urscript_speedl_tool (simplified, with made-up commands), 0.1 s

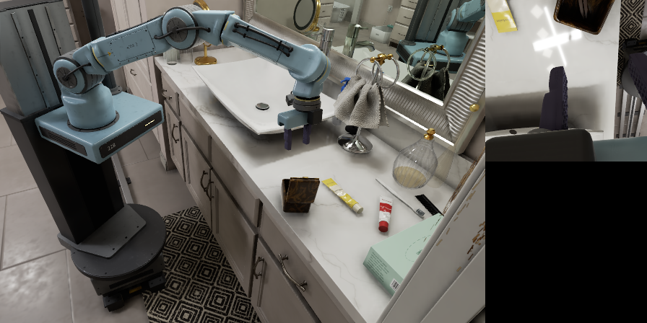R 185 465 698, 8 98 -16, -86 -1 -51, 50. Base. Camera 1489, 3 62 79, 100 -4 0

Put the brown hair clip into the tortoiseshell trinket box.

halt
